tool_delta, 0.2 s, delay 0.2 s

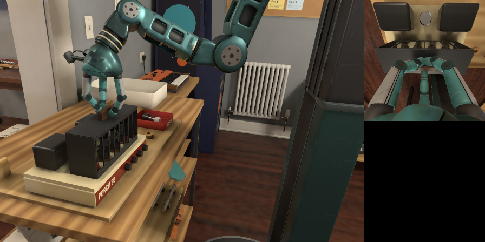R -191 229 625, -7 100 0, 69 5 72, 7, tips 0 -6 152, 6 3 151, -19 11 153. Base. Camera 1223, 2 37 93, 100 -5 0

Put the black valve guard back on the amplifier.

R499501491500500500525t500477501i519511501m498501499 B500500500
